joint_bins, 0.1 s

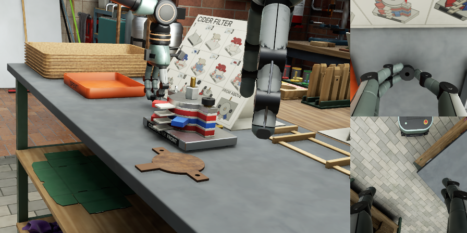R joints 43 -17 72 -13 -115 -84, 599 -108 230, 0 0 -100, 0 100 0, 126, tips 0 -75 146, 12 74 147, -12 74 147. L joints 4 55 53 58 -73 95, 359 680 39, 0 1 -100, 59 -81 0, 20, tips 0 18 145, 12 -18 146, -12 -20 146. Torso joints 813. Base. Camera 572 -516 317, -12 96 -27, 99 15 9

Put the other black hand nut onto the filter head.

128 128 128 128 128 128 255 128 128 128 128 128 128 128 128 128 121 132 149 130 122 161 11 128 129 128 128 128 128 128 127 128 128 128 128 128
